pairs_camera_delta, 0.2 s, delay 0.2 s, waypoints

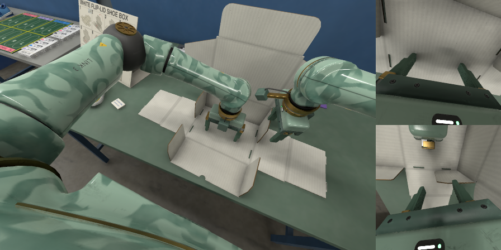R 270 10 468, 6 46 89, 16 -88 44, 67. L 129 30 576, 0 57 82, 90 35 -24, 104. Base. Head 25 55. Camera 504, 0 -57 -82

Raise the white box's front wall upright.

R: position x=-2 y=-4 z=+5 rotation rx=-6.9 ry=+1.9 rz=+8.1 grip=+1 | L: position x=+13 y=+35 z=-71 rotation rx=-0.3 ry=+0.5 rz=-0.1 grip=-15 | base forward=+0 left=+0 turn_left=+0.0 | head pan=-0.2 tilt=+0.0
